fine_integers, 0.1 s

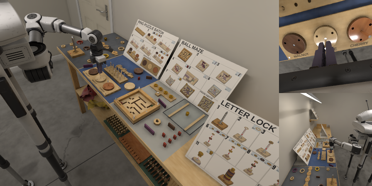R 569 48 81, 0 0 -100, 0 -100 0, 5. Base. Camera 181 -800 696, 49 57 -66, 78 -63 4
56913,4782,8095,31407,52,29,471,0,0,0

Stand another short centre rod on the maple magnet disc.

56911,4781,7895,31408,50,44,0,-17,7,0
